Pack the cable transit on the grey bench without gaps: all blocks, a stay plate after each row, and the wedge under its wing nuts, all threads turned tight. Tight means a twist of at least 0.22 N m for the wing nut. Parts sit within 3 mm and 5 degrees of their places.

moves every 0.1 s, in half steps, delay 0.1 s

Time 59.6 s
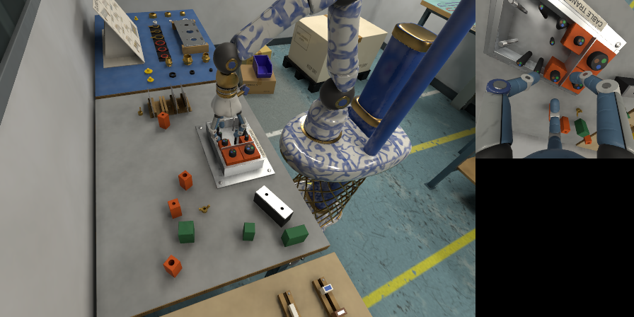C549 R502643403501600497535497406056t500464646i530518646m469518646e567541429

hold
R494500478
R488500455500502500500t500496500i503502500m497501500
R481502428500506500500i504502500m497502500
R474500410500508500500
R469500398500508500500
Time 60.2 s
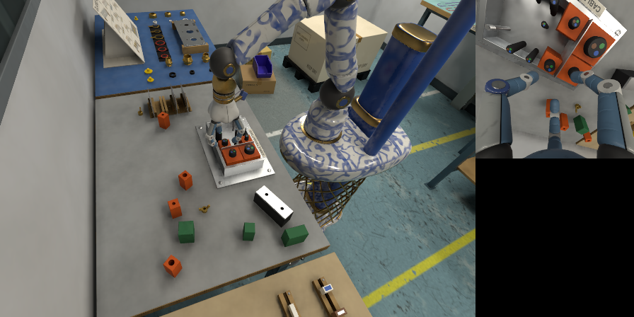C549 R499643394501600498533497406060t500462646i533519646m467519646e563543427

R470502394499510502500
R469502391499510502500
R471500392499508502500
R470500392499508502500
R471500392499510502500
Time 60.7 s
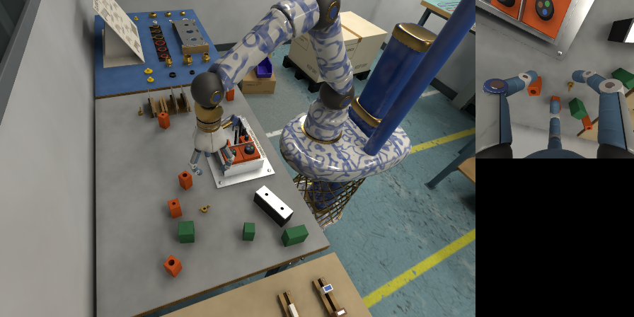C549 R491643366501600498526498403063t500460646i534520646m466520646e550552414

R470502392501510503500
R470502392500508504500
R468504393498508503500
R469510398499508502500
R475526413498508503500
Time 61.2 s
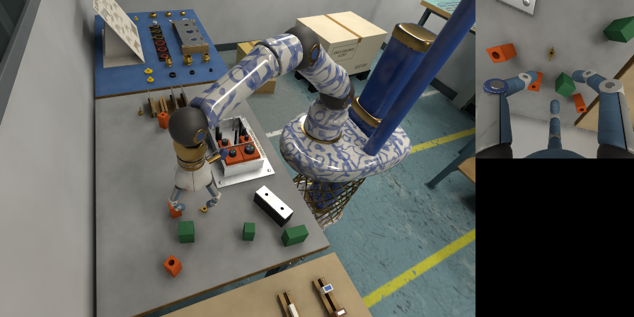C549 R483643338499600499517499402064t500460646i534520646m466520646e540570395

R483536436498506503500
R491532467
R494526490
R497516501
R499508502500502500500
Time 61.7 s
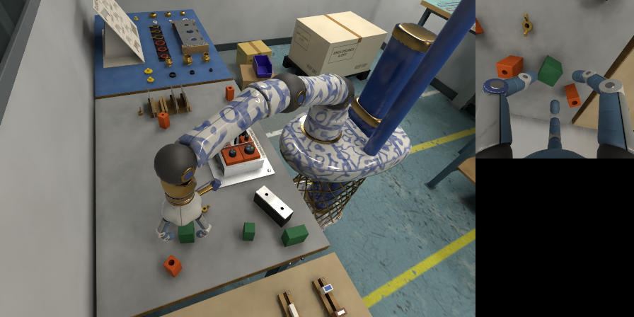C549 R479650323498600499513499401064t500460646i534520646m466520646e536588383

R498504499
hold
hold
hold
R497514510
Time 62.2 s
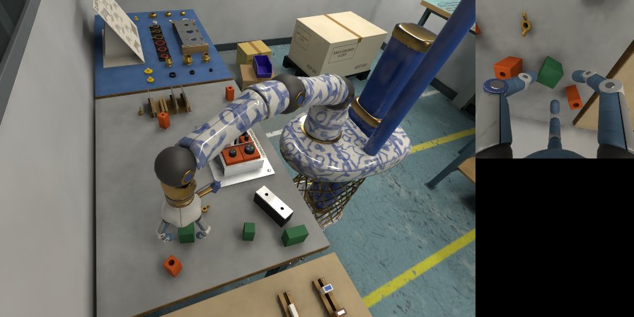C549 R479652323498600499512499401064t500460646i535520646m466520646e536589382

R495528518501502498500t500502500i498499500m502499500
R497532514t500504500i496498500m504498500
R500528504501502498500t500504500
R500516500t500504500i496498500m504498500
Rt500504500i496497500m503498500
